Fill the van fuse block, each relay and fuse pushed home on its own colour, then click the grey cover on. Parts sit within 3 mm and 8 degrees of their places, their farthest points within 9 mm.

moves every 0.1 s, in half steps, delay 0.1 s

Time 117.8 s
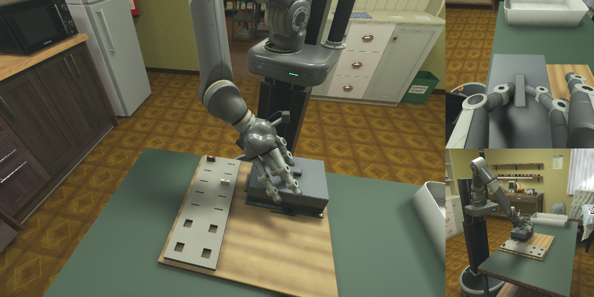C543 R544617355568570480473499404017t500479675i530598675m500520677r470597676e491485421

R500498497
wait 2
Rt500511496m500483494
Rt500501500m500499500
Rt500498500m500501500
R502500499t500498500m500503500
Rt500497499m500503499
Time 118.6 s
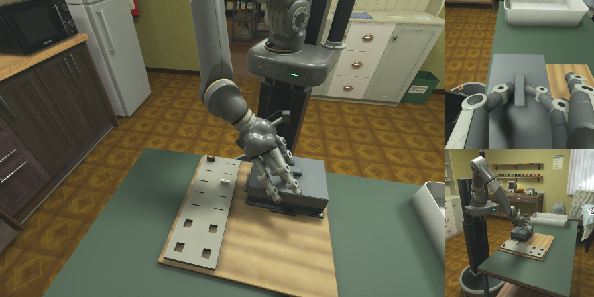C543 R544617355568571480473499404021t500477676i530598675m500521678r470597676e491485421

Rt500492500i500508496m500508500r500508496
Rt500485499i500515491m500512500r500516491
Rt500488500i500514491m500510501r500520487
Rt500493500i500510493r500516488
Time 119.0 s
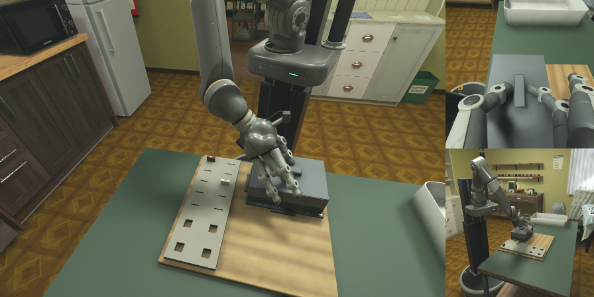C543 R544617355568571480473499404034t500470676i530605672m500528677r470604672e491485421

Ri500510492r500510492
R500488500i500511491r500509493
R500468500i500510492m500501500
R494446502r500505496
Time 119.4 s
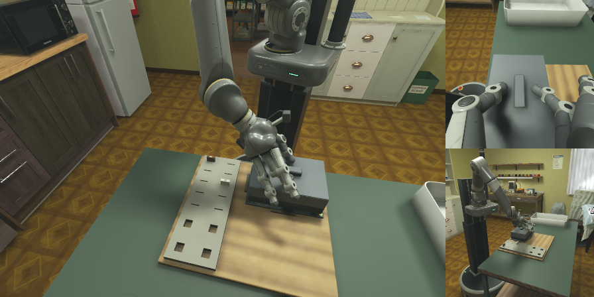C543 R544617355568571480473499404047t500463676i530616664m500533678r470616664e492484422

R485428504r500504496
R474422509
R462424511
R456428513r500504496
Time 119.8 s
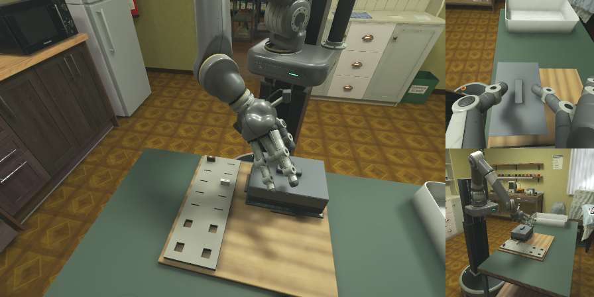C543 R541602356567571480472499404048t500463676i530625657m500534678r470622660e499473429

R453432513r500503497
R458444512
R468460508
R481476505r500503497
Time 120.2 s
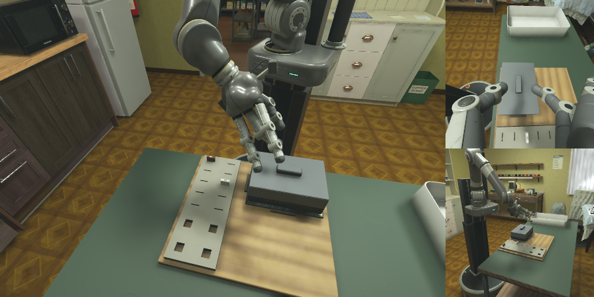C543 R531587359567571480472499404048t500463676i530625657m500534678r470620661e505466437

hold
Rr500503497
R500500500r500503497
hold
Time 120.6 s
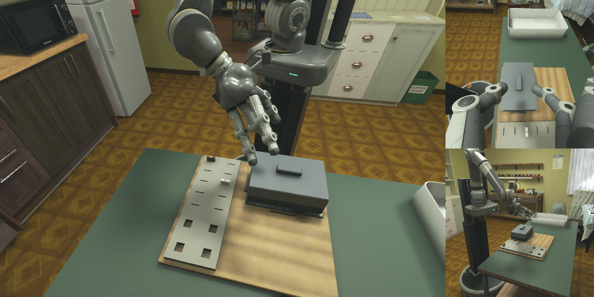C543 R529584359568571480473499404048t500463676i530625657m500534678r470619662e506465439

Rr500506494
hold
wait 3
Rr500506495
Rr500503497
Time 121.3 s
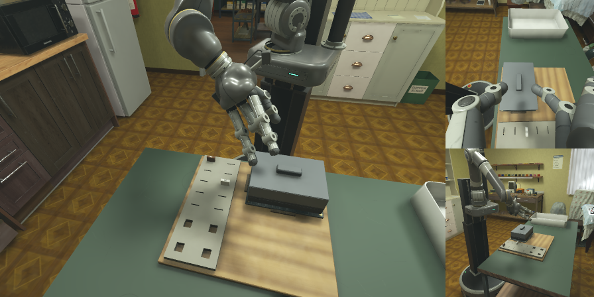C543 R529584359568571480473499404048t500463676i530625657m500534678r470619662e506465439

Rr500503497
Rr500503497
hold
hold
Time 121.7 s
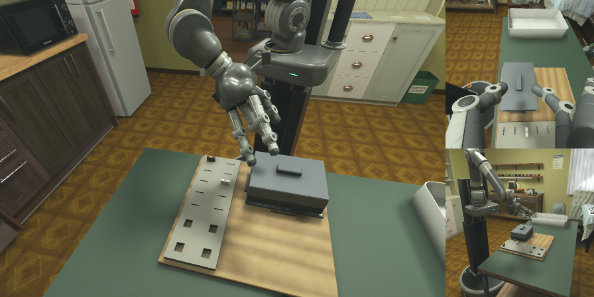C543 R529584359568571480473499404048t500463676i530625657m500534678r470623658e506465439

hold
hold
hold
hold
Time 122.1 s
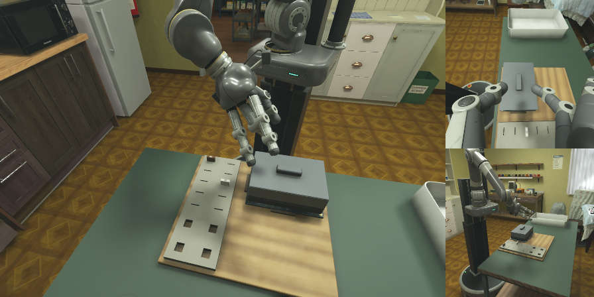C543 R529584359568571480473499404048t500463676i530625657m500534678r470624657e506465439

done
